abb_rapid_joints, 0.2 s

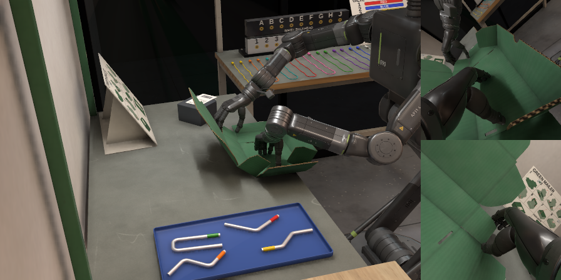R joints 66 47 -83 96 27 -46 62, 584 -199 883, 25 4 -97, 96 15 25, 52, tips 15 15 125, 21 84 125, 4 79 125, -13 80 122, -27 82 110. L joints 45 13 -33 75 67 -87 -60, 498 45 865, 2 -4 -100, 5 100 -4, 96, tips 15 13 122, 21 -106 124, 4 -106 125, -13 -107 121, -28 -103 103. Torso joints 321. Base. Camera 959 1402 1646, -17 -88 -44, -98 21 -6
T_ROB_R: MoveAbsJ [65.8,47.4,-82.6,96.4,26.9,-46.1,62.1], vmax, fine, tool0;
T_ROB_R: g_MoveTo 51.9;
T_ROB_R: Set_thumb [14.8,14.6,124.7];
T_ROB_R: Set_index [20.7,83.7,125.4];
T_ROB_R: Set_middle [4.2,79.4,124.8];
T_ROB_R: Set_ring [-12.6,79.7,121.9];
T_ROB_R: Set_little [-27.4,82.2,109.5];
T_ROB_L: MoveAbsJ [45.4,13.2,-33.2,75.1,67.0,-87.5,-60.0], vmax, fine, tool0;
T_ROB_L: g_MoveTo 96.0;
T_ROB_L: Set_thumb [15.4,12.9,122.4];
T_ROB_L: Set_index [21.1,-105.5,124.3];
T_ROB_L: Set_middle [4.2,-106.2,125.3];
T_ROB_L: Set_ring [-12.6,-107.2,121.5];
T_ROB_L: Set_little [-28.0,-103.1,103.0];
Set_torso [320.7];
Set_base [0.0,0.0,0.0];

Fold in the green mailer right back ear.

T_ROB_R: MoveAbsJ [64.7,50.8,-81.5,105.2,24.8,-51.0,64.9], vmax, fine, tool0;
T_ROB_R: g_MoveTo 49.5;
T_ROB_R: Set_thumb [14.6,14.7,124.7];
T_ROB_R: Set_index [21.1,79.1,125.5];
T_ROB_R: Set_middle [4.1,79.3,124.8];
T_ROB_R: Set_ring [-12.6,79.5,121.8];
T_ROB_R: Set_little [-27.5,82.1,109.6];
T_ROB_L: MoveAbsJ [44.8,12.8,-33.8,73.4,66.4,-86.7,-61.0], vmax, fine, tool0;
T_ROB_L: g_MoveTo 88.5;
T_ROB_L: Set_thumb [13.5,8.0,123.4];
T_ROB_L: Set_index [21.1,-105.6,124.2];
T_ROB_L: Set_middle [2.2,-107.3,126.6];
T_ROB_L: Set_ring [-12.6,-106.4,121.5];
T_ROB_L: Set_little [-28.3,-104.3,102.0];
Set_base [-0.2,-0.1,0.0];
